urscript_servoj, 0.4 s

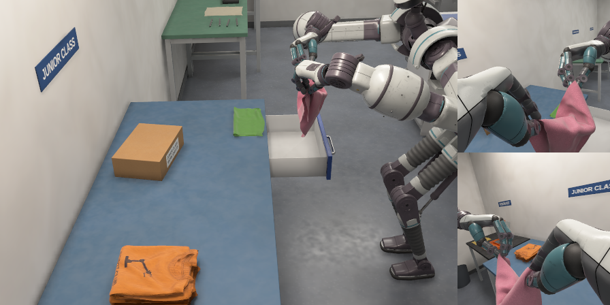R joints 111 20 -66 116 52 -53 85, 605 291 1208, -11 74 -66, 86 40 31, 0, tips 20 50 154, 25 65 155, 6 60 154. L joints 76 85 -25 97 136 -70 -23, 623 456 1201, -1 -53 -85, -74 58 -35, 0, tips 21 -51 151, 29 -68 154, 6 -65 152. Torso joints 394. Base. Camera 835 2038 1892, 4 -86 -51, -100 -2 -4
servoj([1.9453, 0.3419, -1.1572, 2.0220, 0.9161, -0.9190, 1.4796]) # right
rq_move(255) # right
set_thumb([0.020, 0.050, 0.154]) # right
set_index([0.025, 0.065, 0.155]) # right
set_middle([0.006, 0.060, 0.154]) # right
servoj([1.3344, 1.4823, -0.4312, 1.6919, 2.3705, -1.2197, -0.4070]) # left
rq_move(255) # left
set_thumb([0.021, -0.051, 0.151]) # left
set_index([0.029, -0.068, 0.154]) # left
set_middle([0.006, -0.065, 0.152]) # left
set_torso([0.394])
set_base([0.000, 0.000, 0.0000])

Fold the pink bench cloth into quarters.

servoj([2.0508, 0.3487, -1.1682, 2.0329, 0.8575, -1.1232, 1.5508]) # right
set_thumb([0.025, 0.079, 0.142]) # right
set_index([0.028, 0.045, 0.146]) # right
set_middle([0.007, 0.053, 0.150]) # right
servoj([1.2504, 1.5495, -0.4681, 1.7583, 2.4385, -1.0647, -0.3848]) # left
set_thumb([0.024, -0.070, 0.143]) # left
set_index([0.029, -0.053, 0.148]) # left
set_middle([0.007, -0.061, 0.150]) # left
set_base([0.000, 0.000, 0.0002])
